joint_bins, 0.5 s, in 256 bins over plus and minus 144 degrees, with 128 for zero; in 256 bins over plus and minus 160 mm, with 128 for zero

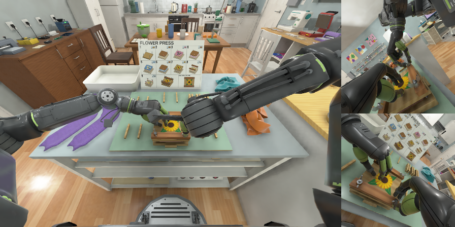R joints 121 24 -107 136 74 -84 118, 356 -56 894, 0 0 -100, 99 -10 0, 12, tips 14 33 125, 24 60 125, 6 61 125, -10 41 64, -22 40 58. L joints 78 52 -84 109 135 -40 -60, 407 34 881, -1 -50 -87, 1 87 -50, 13, tips 14 -32 125, 24 -60 126, 6 -61 126, -10 -41 66, -22 -39 59. Torso joints 287. Base. Head 0 46. Camera 101 0 1257, 70 0 -72, 0 -100 0

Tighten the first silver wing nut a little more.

129 137 130 129 128 139 104 33 128 126 128 128 128 128 128 128 128 128 128 130 128 128 129 128 128 128 128 128 128 128 55 128 127 128 128 128 128 128 128 128 128 128 128 128 128 128 129 128 128 128 128 128
